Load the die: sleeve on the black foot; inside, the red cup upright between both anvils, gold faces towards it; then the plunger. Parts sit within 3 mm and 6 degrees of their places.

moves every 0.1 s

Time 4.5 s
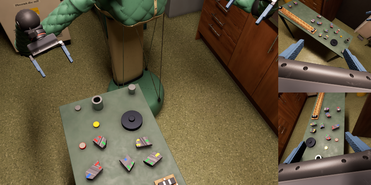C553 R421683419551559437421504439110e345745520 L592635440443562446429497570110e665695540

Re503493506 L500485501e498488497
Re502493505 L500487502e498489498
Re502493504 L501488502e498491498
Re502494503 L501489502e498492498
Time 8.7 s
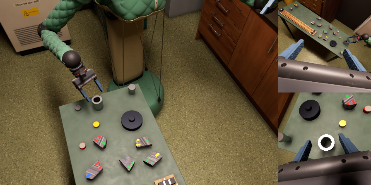C553 R447755438548574453431500428076e357755566 L592626440443562446429497570110e665687540

hold
hold
R501503501
R502509500
R503515499
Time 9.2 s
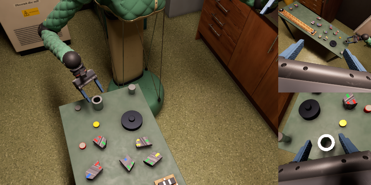C553 R447757438548574453431500428076e357755566 L592626440443562446429497570110e665687540

R503519500500499500500
R502518500
R501515501
R500510501
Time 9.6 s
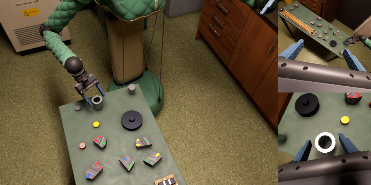C553 R448764437549574454431500427076e359757568 L592626439443562446429497570110e665686540

R500507501
R500503502
hold
hold
